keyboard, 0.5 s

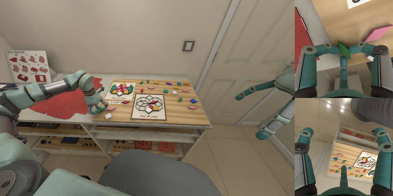R 337 227 171, 0 100 0, -96 0 27, 142, tips 0 -82 147, 71 41 147, -71 41 147. L -318 502 421, 0 100 0, 99 0 17, 23, tips 0 22 133, 16 -10 133, -15 -10 133. Base. Camera 525, 0 68 73, 100 0 0

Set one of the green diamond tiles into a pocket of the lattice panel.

L> d81 r25 w12 q4 x15
